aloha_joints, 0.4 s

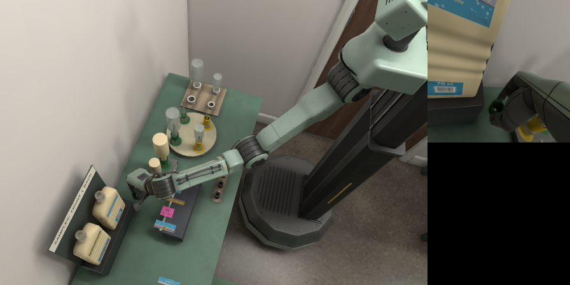R joints -40 46 54 -33 -80 78, 724 410 76, 11 16 -98, 82 -57 0, 15, tips 20 32 149, 20 80 150, 9 53 78, -14 50 70. Torso joints 574. Base. Camera 375 775 1361, 7 -46 -88, -97 -25 5
[-0.700, 0.807, 0.938, -0.578, -1.402, 1.370, 0.13, 0.020, 0.032, 0.149, 0.020, 0.080, 0.150, 0.009, 0.053, 0.078, -0.014, 0.050, 0.070, 0.574, 0.000, 0.000, 0.000]

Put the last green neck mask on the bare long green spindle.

[-0.724, 0.837, 1.089, -0.577, -1.568, 1.289, 0.00, 0.021, 0.048, 0.145, 0.022, 0.064, 0.146, 0.009, 0.054, 0.076, -0.014, 0.051, 0.067, 0.574, 0.000, 0.000, 0.000]
